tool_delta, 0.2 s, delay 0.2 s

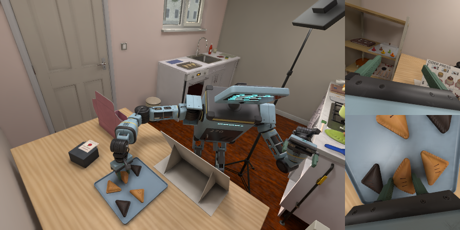R -193 821 620, 7 100 -5, -63 0 -77, 47. L 627 515 544, -61 7 -79, -79 -4 61, 110. Base. Camera 850, 5 54 84, 100 -10 0

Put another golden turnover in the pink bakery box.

R505500452500500500499 L500500500 B500500500
